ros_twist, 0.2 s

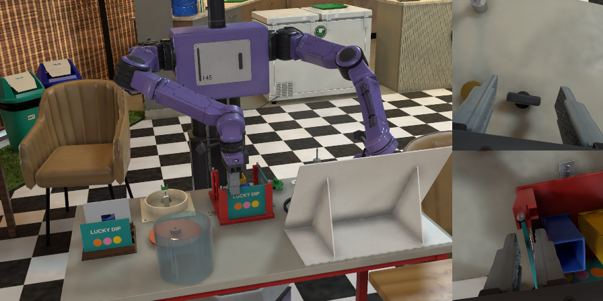R 534 -64 114, 0 0 -100, -100 1 0, 20. L 475 363 60, -61 1 -79, 1 100 0, 67. Base. Camera 1896 -327 770, -92 17 -36, 20 98 -5

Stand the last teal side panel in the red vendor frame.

right_twist: {linear: {x: 0.022, y: -0.143, z: 0.140}, angular: {x: 0.01, y: -0.05, z: -0.01}}
right_gripper: {position: 0.026}
left_twist: {linear: {x: 0.000, y: 0.000, z: 0.000}, angular: {x: 0.00, y: 0.00, z: 0.00}}
left_gripper: {position: 0.067}
cmd_vel: {linear: {x: 0.000, y: 0.000}, angular: {z: 0.00}}
